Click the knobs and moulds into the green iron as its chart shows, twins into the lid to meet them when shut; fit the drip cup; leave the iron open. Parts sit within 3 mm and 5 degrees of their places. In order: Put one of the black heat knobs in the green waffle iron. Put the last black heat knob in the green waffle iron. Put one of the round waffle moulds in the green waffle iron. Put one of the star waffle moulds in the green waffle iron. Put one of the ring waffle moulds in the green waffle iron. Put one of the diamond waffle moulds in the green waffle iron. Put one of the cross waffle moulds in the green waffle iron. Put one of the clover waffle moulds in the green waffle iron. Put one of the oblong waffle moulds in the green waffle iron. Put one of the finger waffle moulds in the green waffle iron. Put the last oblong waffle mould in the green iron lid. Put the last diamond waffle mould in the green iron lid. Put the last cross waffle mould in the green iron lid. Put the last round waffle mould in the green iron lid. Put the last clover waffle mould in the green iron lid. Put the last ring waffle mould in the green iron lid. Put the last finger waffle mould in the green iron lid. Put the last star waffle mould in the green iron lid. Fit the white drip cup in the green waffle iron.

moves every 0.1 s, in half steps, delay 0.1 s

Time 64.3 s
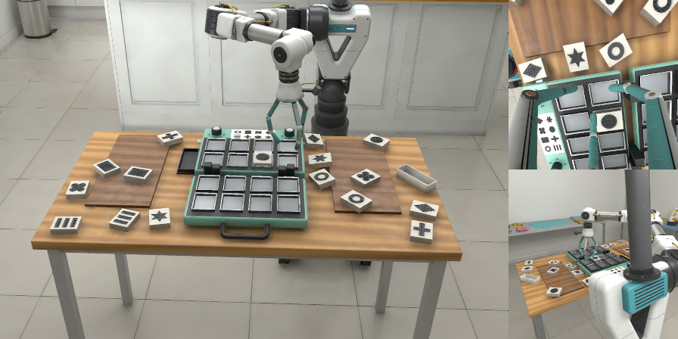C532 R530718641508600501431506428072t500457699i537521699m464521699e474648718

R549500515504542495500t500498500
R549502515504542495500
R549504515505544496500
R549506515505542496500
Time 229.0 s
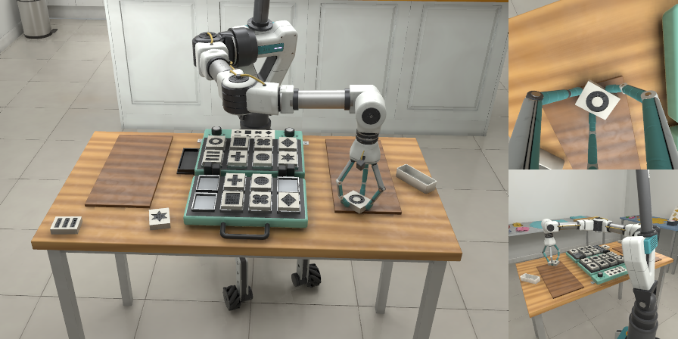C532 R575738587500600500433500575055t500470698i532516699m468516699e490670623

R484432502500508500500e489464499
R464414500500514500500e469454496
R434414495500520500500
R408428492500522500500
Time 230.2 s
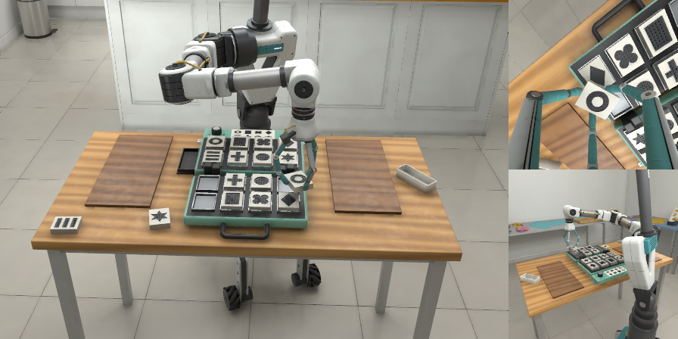C532 R529718582500600500463500593055t500470698i532516699m468516699e448660621

R377498491500524500500
R377496491501524502500
R377496491501524502500e412504532
R377496491501524502500i478493495m522493495
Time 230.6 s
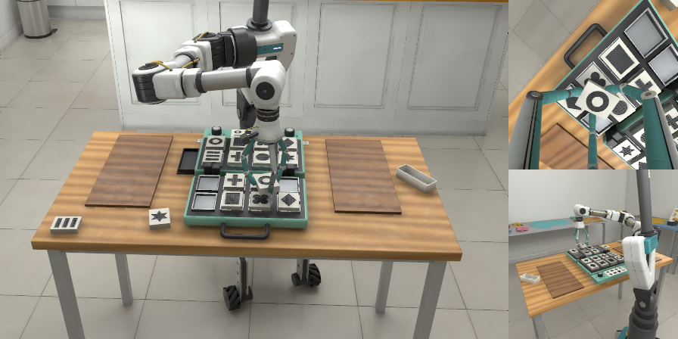C532 R506718580500600500478500597055t500470698i532516699m468516699e430662625

R377496491500522500500
R377498491500522500500
R379502490500522503500
R384506490500522503500
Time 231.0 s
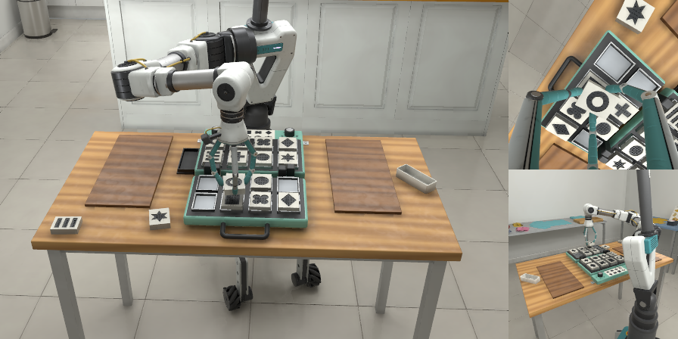C532 R483718578501600500492500600055t500470698i532516699m468517699e413663632

R403512491501520502500e447510536
R428516495500516500500e459510529
R459516499e475504519
R483514501498504501500t500508498i477494495e489506509
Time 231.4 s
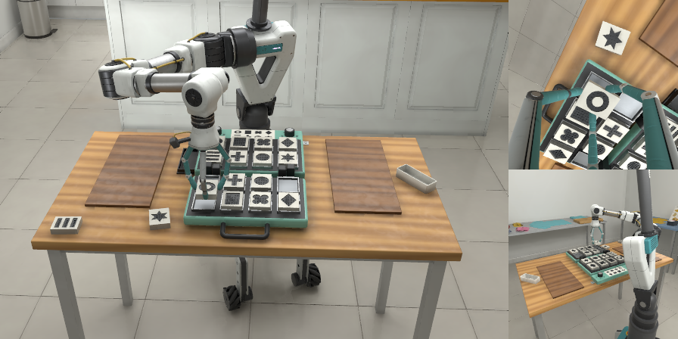C532 R467721576500600500503500600055t500470698i532516699m468517699e403665639

R497510502
R502506503
R504502502
R502498503i477492495m523493495
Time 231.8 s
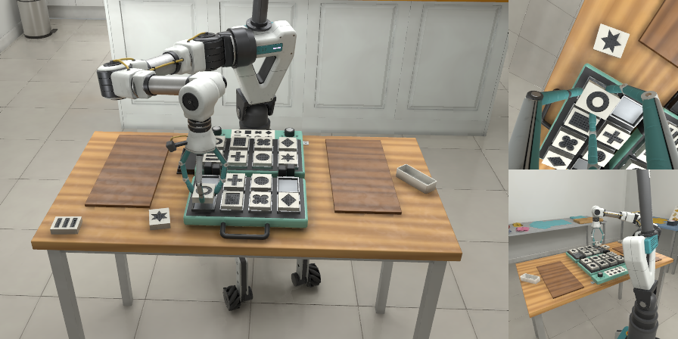C532 R465724576500600500504500600055t500470697i531517699m468517699e401666641

hold
hold
R501508504502498499500m524493494
R501520504504498499500
R501524504i477493494
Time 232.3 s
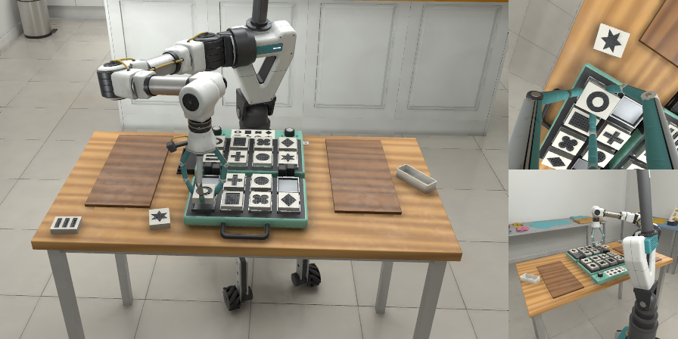C532 R465724576500600500504500600055t500470697i532517699m468517699e401666641

R502520503t500507499
R502512503
R501506502t500505499i482494496m518495496
Rt500502499i494498499m506498499
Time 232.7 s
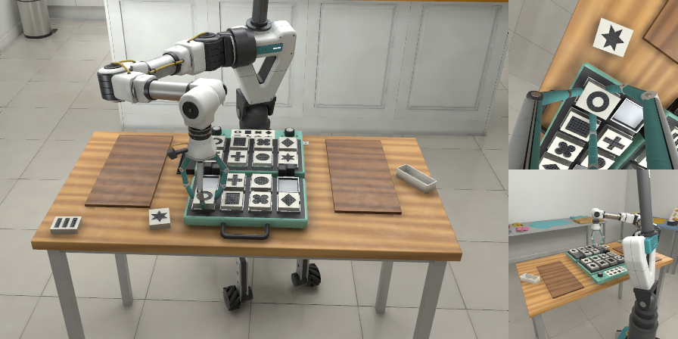C532 R465729576500600502503498600055t500471698i532517699m469517699e401668640

Rt500499500i501500500m499500500
Ri501501500m499501500
Rt500498500i502501500m499501500
Rt500498500i502501500m499501500
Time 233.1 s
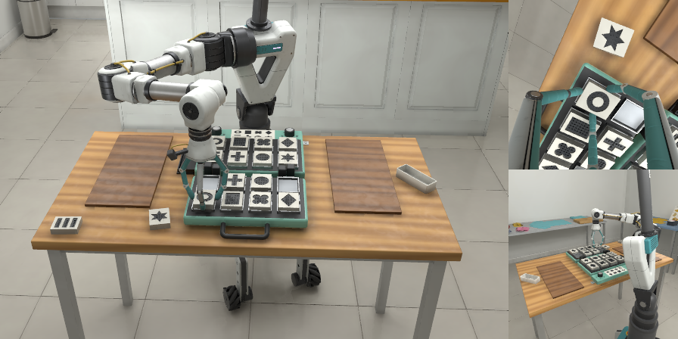C532 R465729576500600502504498600058t500469698i533518699m466518699e401668640

Rt500493500i504503500m496503500
R501496504t500492501
Rt500493501i501501500m498502500
Rt500496501m501500500
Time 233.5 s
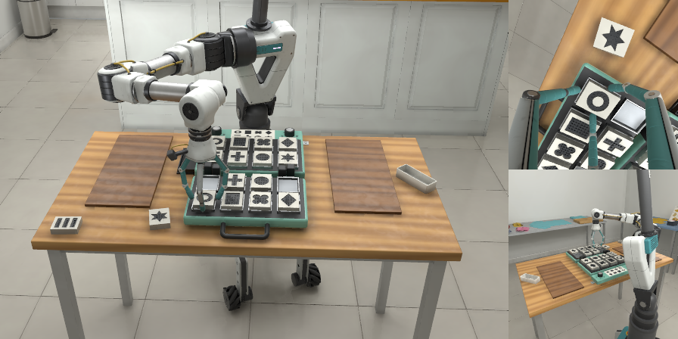C532 R465729576500600502503498600068t500462698i537521699m463520699e401668640

R501494502t500498501m501500500
R501488502
R502478503
R502474506t500505500i494497500m506497500
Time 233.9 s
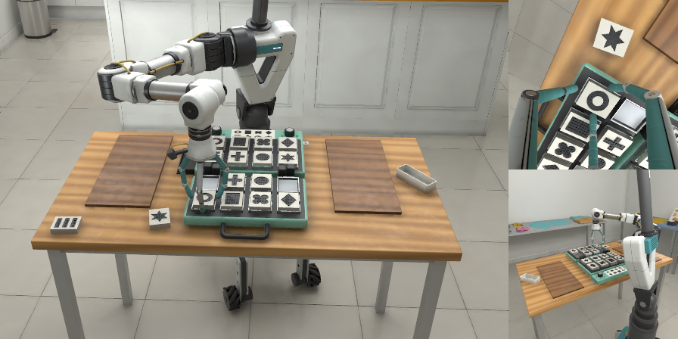C532 R465728576500600502503498600071t500458699i537521699m464521699e401668640

R502474509t500502500i498500500m502499500
R503482513497500500500t500506500i495497500m505497500
R503490518t500505500i496498500m504498500
R502498516
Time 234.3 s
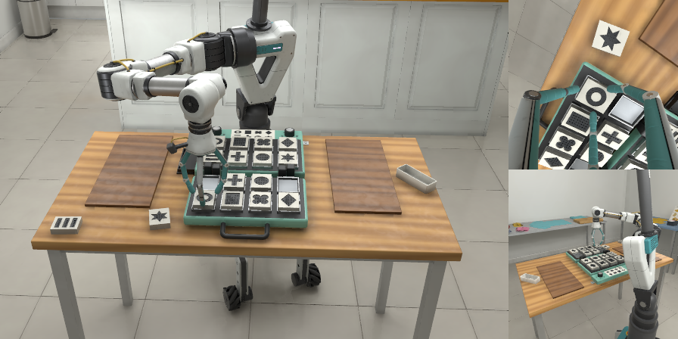C532 R466725577500600501503499600061t500463699i532518699m468518699e401667641

R501502512498500501500t500505500i496498500m504498500
R500512507t500504500i496498500m504498500
R501520504t500505499i494496499m506496499
R501528504t500501500i499499500m501499500
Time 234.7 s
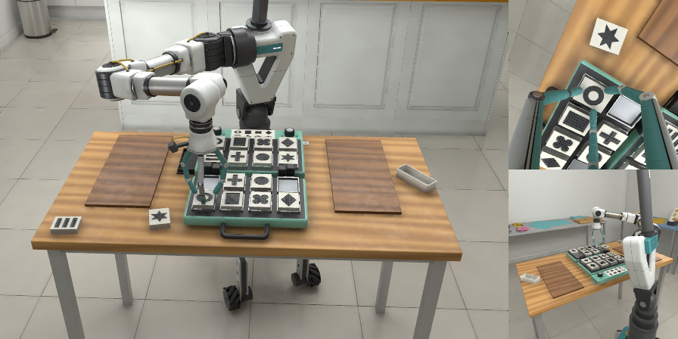C532 R466726579500600500503500600049t500470699i527516699m473516699e400667642

R501534502t500504499i495497499m505497499
R501538502t500509498i487493497m512493497
R501534502t500512498i483491497m516491497
R500512500t500507499i487494499m511493499
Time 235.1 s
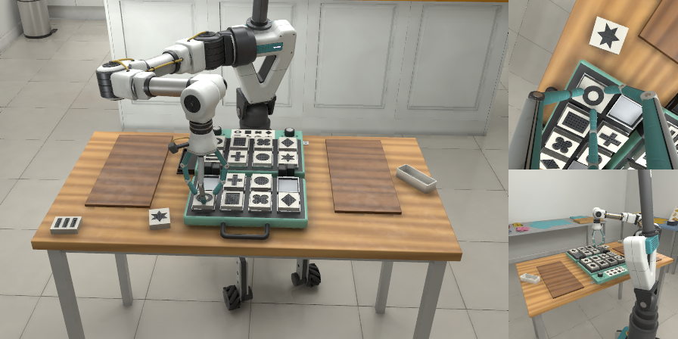C532 R466727579500600499504501600044t500474698i527514697m476514697e400668642

R500490503t500498501i499500502m498501502
R499484506t500492502i511506503m487507503
Rt500491502i513507503m487508503
R501488504i507504501
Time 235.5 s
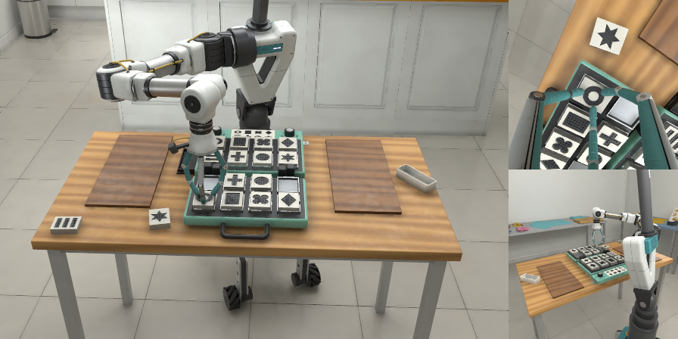C532 R466726579500600500503500600044t500470699i524514699m476514699e400668642

Rt500499501m498501501
hold
hold
hold
hold
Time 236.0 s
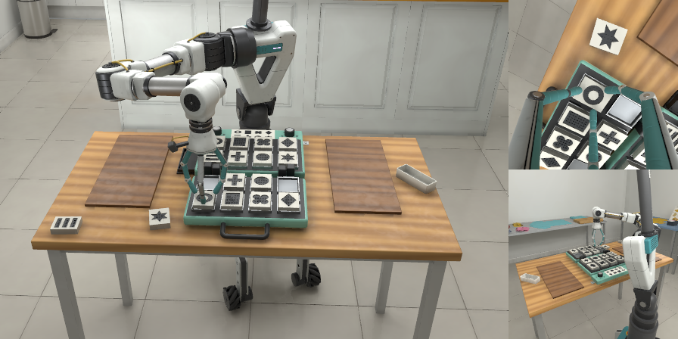C532 R466725579500600500503500600052t500468700i528516699m472516700e400668642

R502498503
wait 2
R495482504500502500500e498492501
R484468502500506500500t500498500i502501501m498501500e493484508
R458460497500518500500e484488515
R431466492500530500500t500498500i502501500
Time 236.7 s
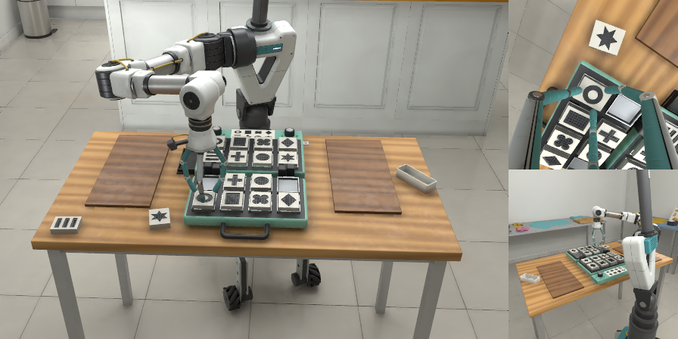C532 R465723579500600500505500600053t500467700i528516699m472516700e399666642

R410476488500540500500t500497500i502501500m498501500
R401484485500544500500t500498500
R396488486500546500500t500496500i503502500m497502500
R396492486498546501500t500498500i502501500m498501500
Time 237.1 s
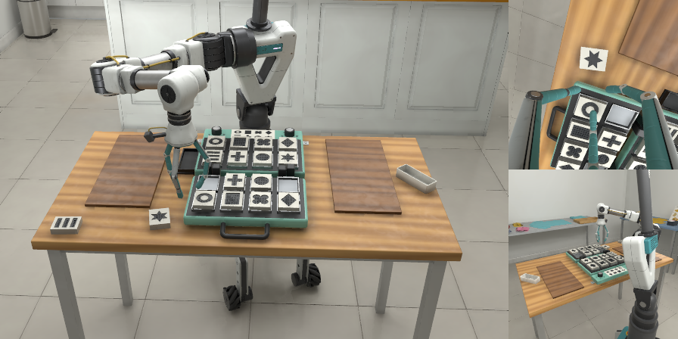C532 R450719577500600500526500596059t500464700i531518700m469518700e394666647

R396496486498544501500t500496500i503502500m497502500
R396496486500544500500t500498500
R397496488500544500500t500496500i504502500m496502500
R396496486500546500500t500498500i502501500m498501500e483500521
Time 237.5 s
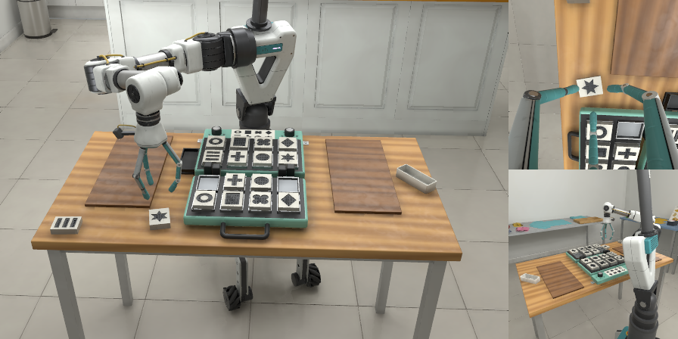C532 R431718574500600500552500585066t500460700i534520700m466520700e388667653

R397498488500546503500t500496500i504502500m496502500e486500518
R395496487500546503500t500498500i502501500m498501500e490498513
R396498489500546503500t500497500i503502500m497502500
R396498486498546501500
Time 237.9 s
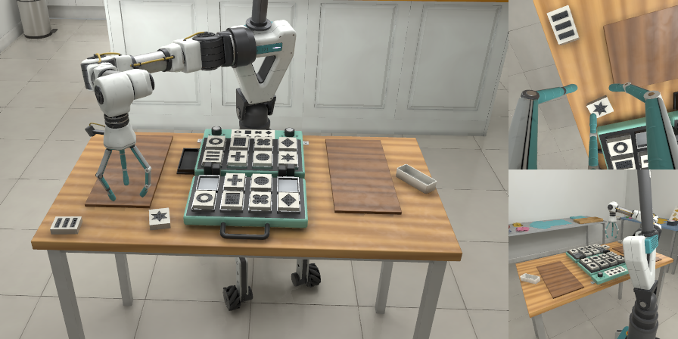C532 R412718571500600500574500567074t500456700i538522700m463522700e385667657

R396498486498544501500
R396500486498544501500
R397504488500546500500
R399510487500546500500
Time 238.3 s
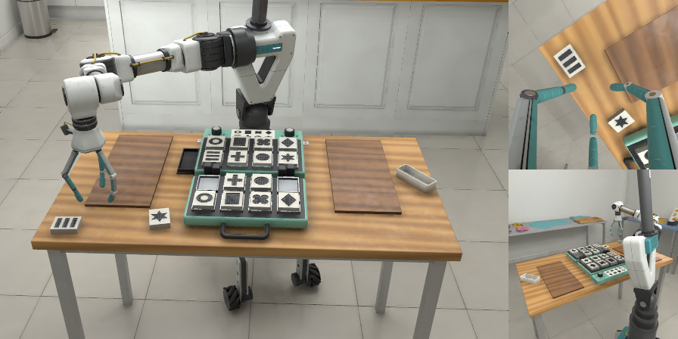C532 R393718568500600500590500543077t500455700i539523700m461523700e384668658

R403520489498544501500
R411532490500542503500
R432540494500538503500
R458544497500530503500
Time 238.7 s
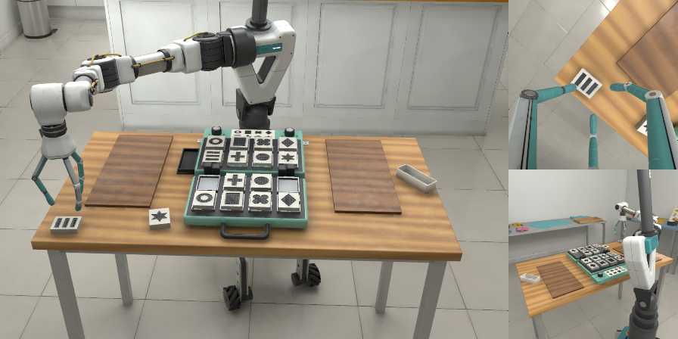C532 R375722565501600500599499516077t500455700i539523700m461523700e386668656

R482538499498518501500
R494526502
R501514504
hold
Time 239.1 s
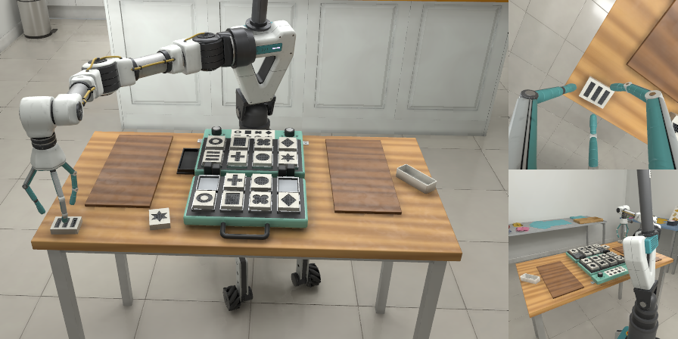C532 R369730564500600500600500502077t500455700i539523700m461523700e386670655

R502500503
hold
hold
hold
R502516503e507500492
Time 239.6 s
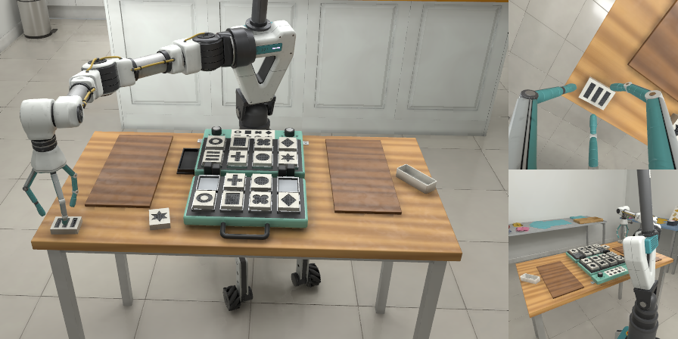C532 R369731564500600500600500502077t500455700i539523700m461523700e386670656

R501538502500502500500t500502500i498499500m502499500e507504492
R500550503t500505499i494496499m506496499
R501546502t500502500i498499500m502499500
R502528503
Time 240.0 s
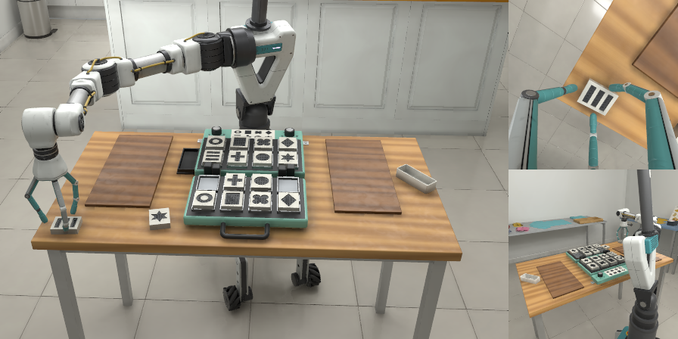C532 R369738564500600500600500502069t500458699i535520699m465520699e386671656

Rm498501500
hold
Rt500503500i497498500m503498500
Rt500509500i492496500m508495500
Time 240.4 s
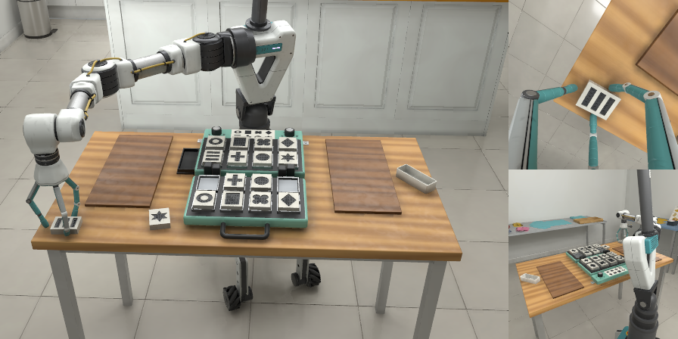C532 R369741564500600500600500501072t500457700i537521700m463521699e385672656

Rt500503500i497498500m503498500
Rt500507498i490494498m509495498
Rt500511497i483491496m516491496
Rt500515496i478488494m521489494
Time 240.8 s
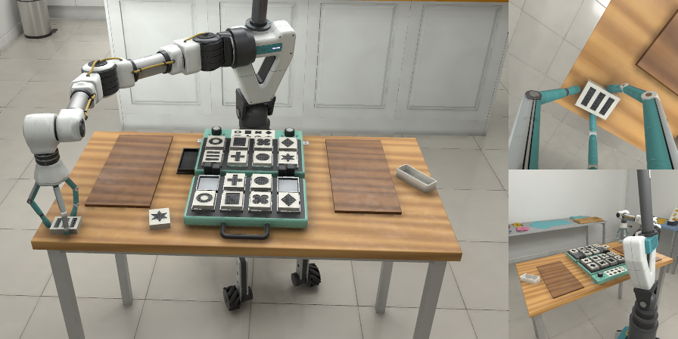C532 R369741564500600500600500501059t500466699i532517699m467517699e385672656

Rm521491495
R502496503t500510498
Rm521491495
hold
Ri479491495
hold
R501496504
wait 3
R502478503500498500500
R506458505500494500500i479492495m522492495
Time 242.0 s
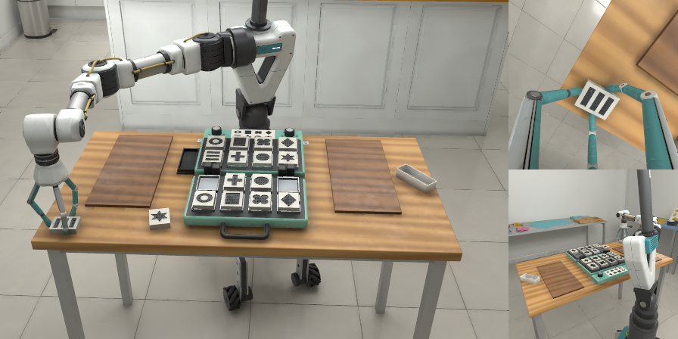C532 R369741564500600500600500501055t500469698i531516699m468516699e385672656

R519428508498482501500
R532410516498470501500
R554408524500460500500
R576420530500456500500
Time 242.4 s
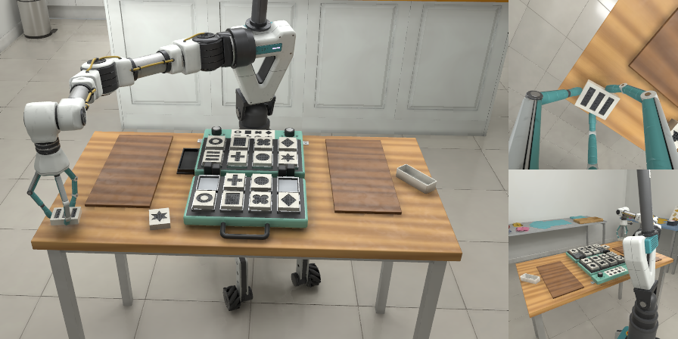C532 R371731565500600500599500511055t500469698i532516699m468516699e385670657

R595440535501454502500
R604458541500454500500
R611474543502456499500
R614484544502456499500
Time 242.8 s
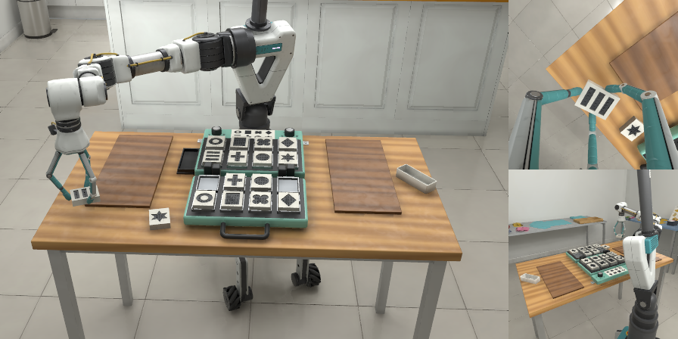C532 R386719570499600499592501538055t500469698i532516699m468516699e382669661

R615492545502454499500
R615494545502454499500
R612496545502454499500e499494498
R614496544502456499500t500509499i478492495m522493495
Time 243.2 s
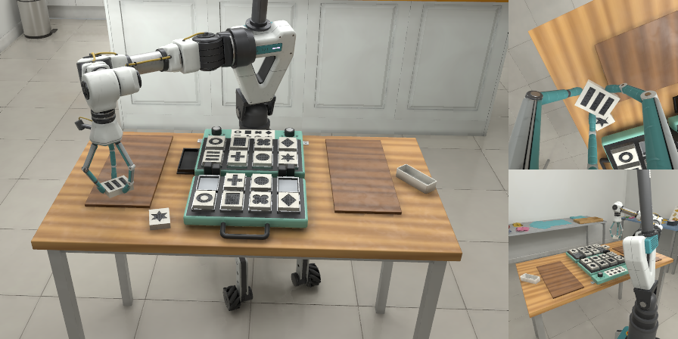C532 R407718578499600500578501563055t500469698i532516699m468516699e380669664

R614496544502456499500
R614496544502454499500
R614496544502454499500
R614496544500454497500
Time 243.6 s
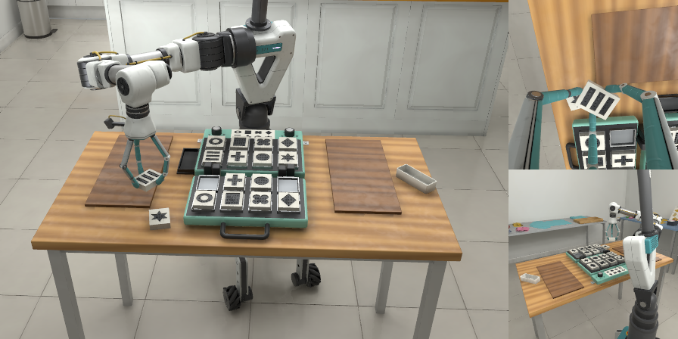C532 R427718585499600500557501582055t500469698i532516699m468517699e381668662

R614498544500456497500
R614500544502456499500t500508498i477493494m522492495e526490465
R613502542500456500500
R607504541500456500500
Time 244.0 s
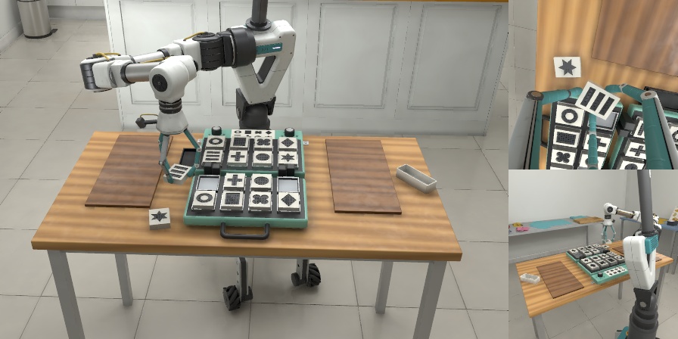C532 R448718593500600500532500595055t500469698i532516699m468517699e385667657

R591510536500462500500
R570516529502470499500
R541518517500482497500
R517516509
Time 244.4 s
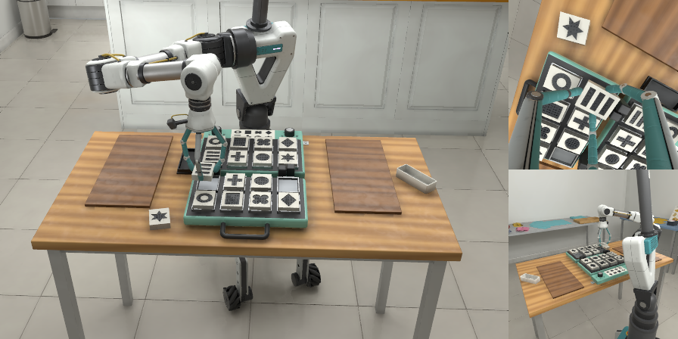C532 R465721599499600500508500600055t500470698i531517699m468517699e391666650

R504510505
R500506503
hold
R500500503
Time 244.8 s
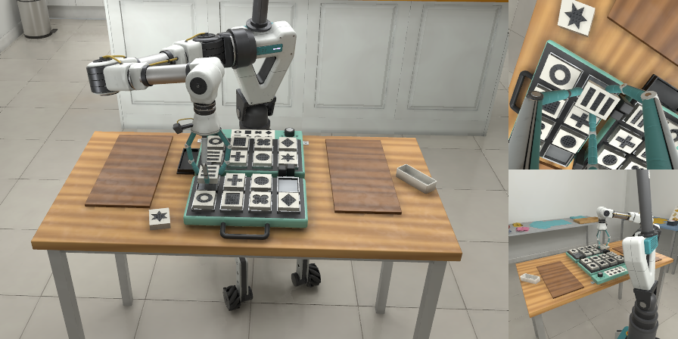C532 R467723600500600500504500600055t500470698i531517699m468517699e391667650

hold
Rm523493494
R501496502
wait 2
R500508503
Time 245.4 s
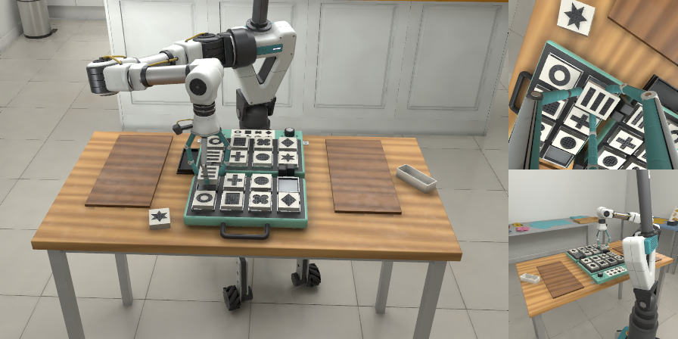C532 R467724600500600500504500600055t500470698i531517699m468517699e391667650

R498518504502500499500
R496524505
R498520504
R501512504
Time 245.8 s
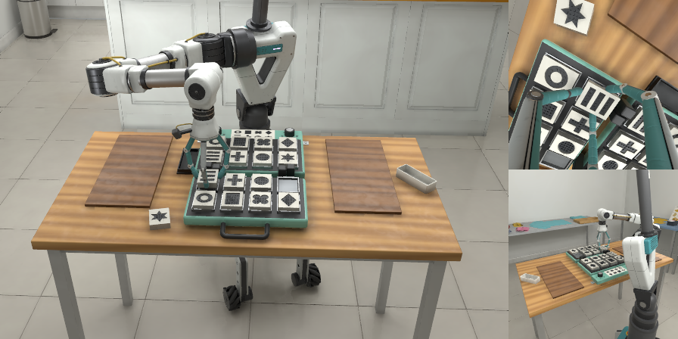C532 R466728600501600501504499600055t500470698i531517699m468517699e390668650

R502506503t500506499i482495496m518495497
Rt500502500i494498499m506498499
Rt500499500i501500500m499500500
Rt500499500i501501500m499501500
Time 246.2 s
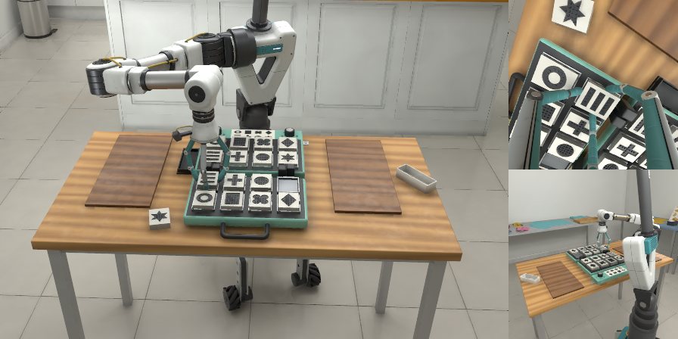C532 R466729600501600501504499600057t500469698i532517699m467517699e390669651

Rt500498500i502501500m499501500
Rt500498500m499501500
Rt500493500i505503501m496503500
Rt500493501i504503501
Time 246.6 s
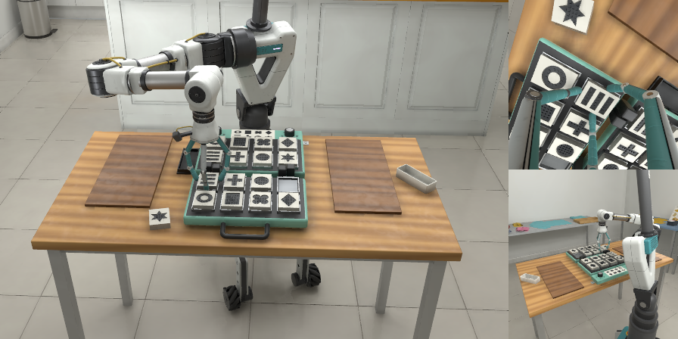C532 R466729600501600501504499600061t500466698i534518699m465518699e390669650

Rt500494501i502502500m498502500
Rt500497501m501501500
R501494502t500497501
R501486502
R501478502i499500500m501499500
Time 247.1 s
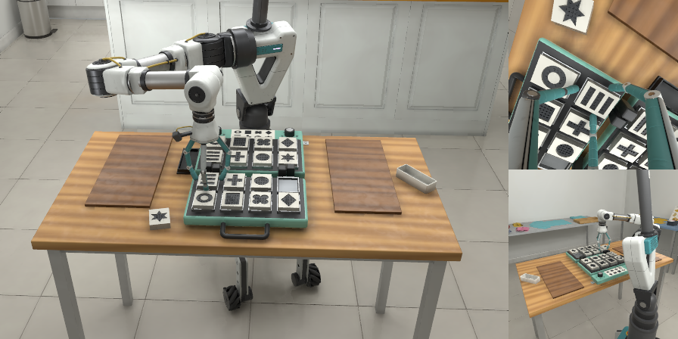C532 R466729600501600501504499600070t500460699i537520699m463521699e390669651

R501474504
R502476509t500503499i498499500m502499500
R503482513498500501500t500509499i493496500m507496500
R505490516t500506500i495498500m505498500
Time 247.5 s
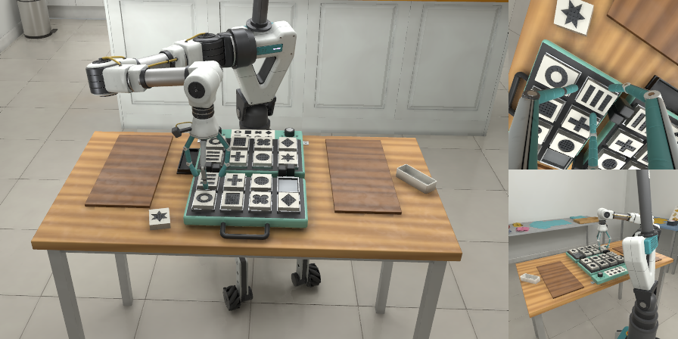C532 R466726600501600501504499600070t500459700i536520699m464520699e390668650

R504498515t500504499i493497499m507496499
R503502510t500501500i499499500m501499500
R502512506t500504500i496498500m503498500
R501520504i497498501m503498501
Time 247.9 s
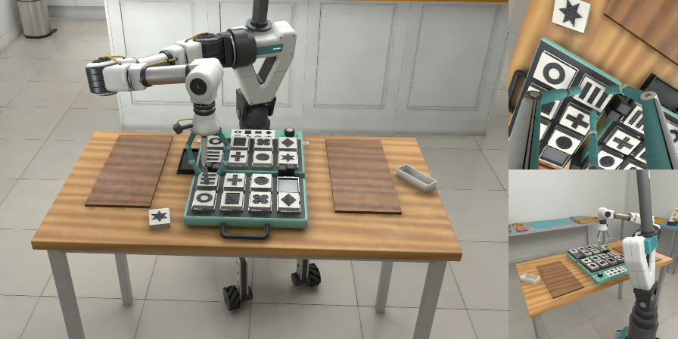C532 R467725602500600500504500600054t500466699i529517699m471516699e390668651

R501528504t500501500i498499500m502499500e496502505
R501534504t500507499i490494498m510494498
R501536502501500502500t500514497i482490496m518490496
R501532502t500516496i478488495m521488495
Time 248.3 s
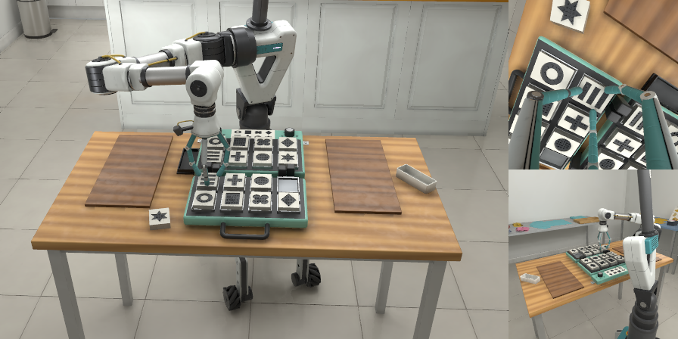C532 R467727603500600499505501600052t500468699i529516698m472516698e390668651

R501512502t500512498i481490497m515492497
R504488502t500502501i488493500m499501501
R504480509t500496503i504502503m491505503
Rt500487504i516509505m483510505
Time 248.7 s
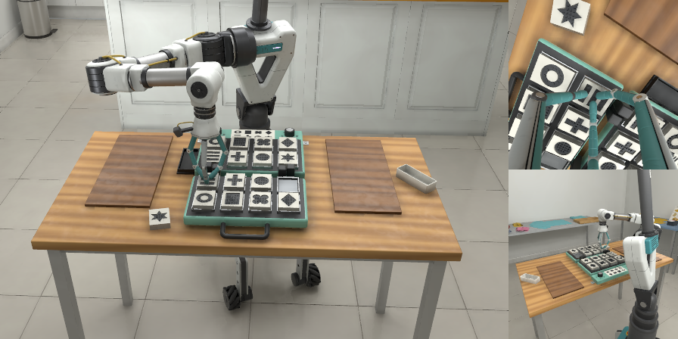C532 R466727602499600500505500600017t500480696i511507695m490506695e390668651

Rt500488502i515508503m486508503
Rt500493501
R501496502
R501494502
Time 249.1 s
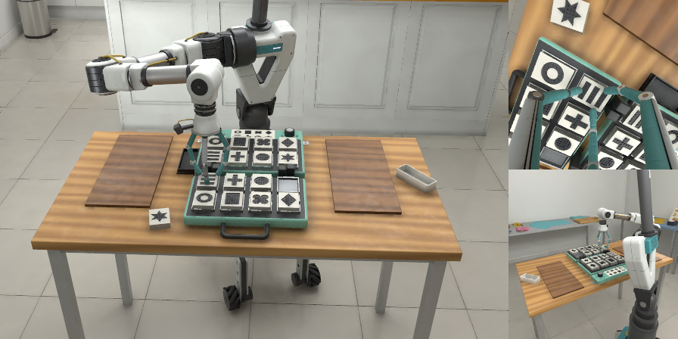C532 R467725603500600500504500600051t500467700i527516699m473515699e390667651

R498482497
R491468492t500497500i502502500m497502500
R471460469500494500500t500496500i504502500m496503500
R447464445500490500500t500498500i502501500m498502500
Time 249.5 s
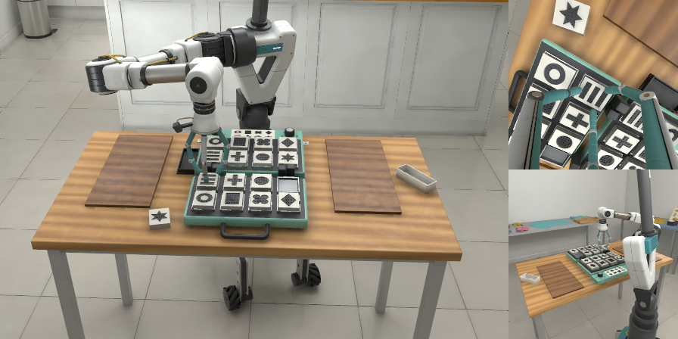C532 R466723602500600500504500600053t500467700i529516699m472516699e390667651

R427474425500486500500t500494500i506503500m494503500
R418484416500486500500t500497500i503502500m497501500
R416494413498486501500t500492500i507504500m493504500
R416504413498484501500t500494500i505503500m495503500e505502494
